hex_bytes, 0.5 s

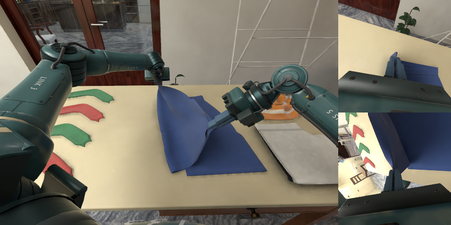R 134 320 321, -65 75 8, 76 65 2, 3. L -52 384 697, 2 77 63, 100 -5 3, 5. Base. Head 29 40. Camera 651, 0 64 76, 100 0 0

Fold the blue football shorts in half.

7CE6B79237F4811816FFF80A66C7F5800800800FBC8F3678813800800
